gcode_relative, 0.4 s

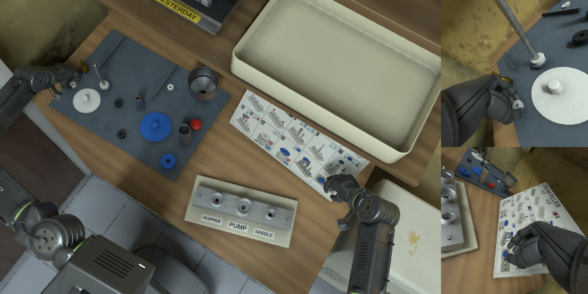R 601 -259 173, 0 0 -100, 51 86 0, 8, tips 12 29 104, 20 50 105, 5 50 105, -8 34 56, -18 32 50. L 435 622 20, 0 0 -100, -99 -13 0, 14, tips 13 -27 104, 19 -53 105, 6 -54 105, -8 -34 53, -18 -33 48. Base. Camera 182 -125 1251, 29 17 -94, 60 -79 5

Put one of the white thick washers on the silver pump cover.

T1 G91 G1 X0.0 Y0.0 Z0.0 A0.0 B0.0 C0.0 S7.8
T2 G91 G1 X0.3 Y-0.3 Z21.2 A0.0 B0.1 C-0.5 S0.0
T2 M100 (thumb) -0.6 5.0 1.5
T2 M100 (index) 0.7 -2.3 0.5
T2 M100 (middle) -0.8 -1.1 0.5
T2 M100 (ring) 0.0 0.0 -1.3
T2 M100 (little) 0.2 -0.1 -2.8
